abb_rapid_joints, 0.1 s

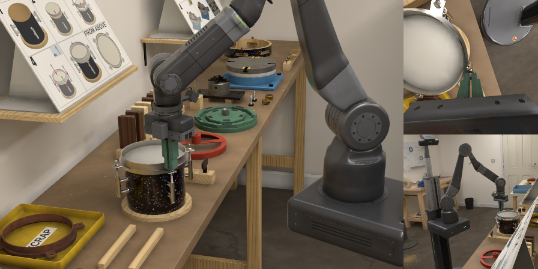R joints -48 31 98 0 51 133, 396 275 994, 0 0 -100, -100 -8 0, 4. Torso joints 509. Base. Camera -594 1350 1618, 60 -72 -36, -78 -63 -3
MoveAbsJ [-48.0,31.2,97.8,-0.1,51.2,133.4], vmax, fine, tool0;
g_MoveTo 4.3;
Set_torso [509.1];
Set_base [0.0,0.0,0.0];

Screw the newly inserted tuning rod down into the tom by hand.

MoveAbsJ [-47.9,31.1,97.9,0.1,51.0,133.3], vmax, fine, tool0;
g_MoveTo 19.3;
